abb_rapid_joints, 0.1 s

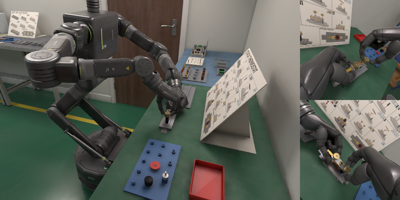R joints 79 70 -79 106 72 -53 21, 509 -326 70, -1 0 -100, 95 31 -1, 23, tips 15 28 124, 23 65 125, 6 66 125, -10 40 66, -21 39 60. L joints 66 -1 -83 60 92 -17 40, 513 -266 34, -32 -82 -47, -93 36 0, 5, tips 15 -32 124, 15 -61 125, 7 -44 65, -10 -42 57, -21 -41 52. Torso joints 254. Base. Camera 627 -962 491, -25 83 -50, 95 30 1
T_ROB_R: MoveAbsJ [78.8,70.4,-79.2,105.6,71.8,-53.3,20.8], vmax, fine, tool0;
T_ROB_R: g_MoveTo 22.8;
T_ROB_R: Set_thumb [14.7,27.7,124.4];
T_ROB_R: Set_index [23.5,65.5,125.4];
T_ROB_R: Set_middle [6.2,65.5,125.3];
T_ROB_R: Set_ring [-9.9,40.3,66.0];
T_ROB_R: Set_little [-21.3,39.1,59.6];
T_ROB_L: MoveAbsJ [66.4,-1.3,-83.0,60.3,91.6,-16.7,40.4], vmax, fine, tool0;
T_ROB_L: g_MoveTo 5.4;
T_ROB_L: Set_thumb [15.4,-32.1,124.3];
T_ROB_L: Set_index [15.5,-60.8,125.2];
T_ROB_L: Set_middle [6.7,-44.1,64.7];
T_ROB_L: Set_ring [-10.0,-42.4,57.4];
T_ROB_L: Set_little [-21.5,-40.9,52.3];
Set_torso [254.3];
Set_base [0.0,0.0,0.0];

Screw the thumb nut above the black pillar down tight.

T_ROB_R: MoveAbsJ [78.1,70.4,-78.4,101.2,84.1,-50.6,-0.5], vmax, fine, tool0;
T_ROB_R: g_MoveTo 13.6;
T_ROB_R: Set_thumb [14.7,32.7,124.4];
T_ROB_R: Set_index [23.5,60.5,125.4];
T_ROB_R: Set_middle [6.2,60.5,125.3];
T_ROB_R: Set_ring [-10.0,40.3,66.2];
T_ROB_R: Set_little [-21.0,39.0,59.5];
T_ROB_L: MoveAbsJ [66.4,-1.3,-82.8,60.2,91.9,-17.0,39.9], vmax, fine, tool0;
T_ROB_L: g_MoveTo 0.0;
T_ROB_L: Set_thumb [15.9,-40.0,122.3];
T_ROB_L: Set_index [16.5,-55.1,123.0];
T_ROB_L: Set_middle [6.6,-44.2,64.7];
T_ROB_L: Set_ring [-10.1,-42.6,57.3];
T_ROB_L: Set_little [-21.1,-40.9,52.3];
Set_base [-0.1,0.1,0.0];
